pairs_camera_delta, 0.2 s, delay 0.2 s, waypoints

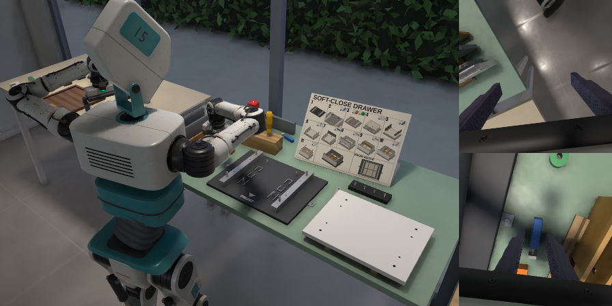R -46 19 1805, 4 83 56, -88 -24 42, 38. L -510 -135 1694, 4 83 56, -85 32 -42, 128. Base. Camera 1027, -4 -83 -56

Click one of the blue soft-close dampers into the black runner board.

R: position x=+0 y=-1 z=+0 rotation rx=+0.0 ry=+0.7 rz=+0.5 grip=-38
